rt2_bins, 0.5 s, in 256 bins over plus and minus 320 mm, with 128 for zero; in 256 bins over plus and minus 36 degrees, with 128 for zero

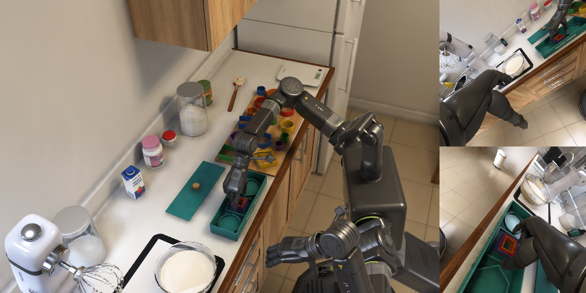R 481 -31 50, 0 0 -100, 34 94 0, 49, tips 15 3 124, 15 90 126, 6 44 74, -10 40 65, -22 39 60. L 303 374 283, 0 0 -100, -94 34 0, 96, tips 15 12 123, 21 -106 124, 4 -106 125, -13 -107 122, -28 -104 102. Base. Camera 372 1023 1331, 11 -72 -69, -99 -10 -6

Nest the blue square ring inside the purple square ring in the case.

0 128 100 148 128 127 91 124 128 128 128 128 128 128 128 128 128 128 128 128 128 128 128 128 128 128 128 128 128 0 128 128 128 128 128 128 128 128 128 128 128 128 128 128 128 128 128 128
